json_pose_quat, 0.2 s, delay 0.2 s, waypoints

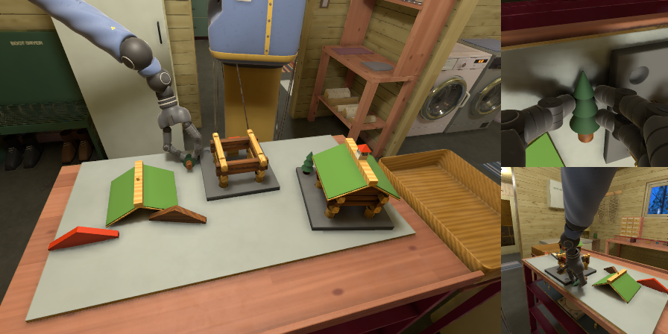R 579 -221 41, 29 30 -91, -15 95 27, 22, tips 0 -22 177, 15 20 178, -15 24 178. Base. Camera 1296 -7 617, -76 1 -65, -2 100 5
{"arm": {"position": [0.579, -0.221, 0.041], "rotation": [0.156, -0.056, 0.975, 0.147], "gripper": 0.022, "thumb": [0.000, -0.022, 0.177], "index": [0.015, 0.020, 0.178], "middle": [-0.015, 0.024, 0.178]}, "base": [0.000, 0.000, 0.000]}

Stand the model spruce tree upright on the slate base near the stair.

{"arm": {"position": [0.579, -0.221, 0.040], "rotation": [0.154, -0.056, 0.976, 0.142], "gripper": 0.005, "thumb": [0.000, -0.013, 0.174], "index": [0.015, 0.015, 0.176], "middle": [-0.015, 0.016, 0.176]}, "base": [0.000, 0.000, 0.001]}
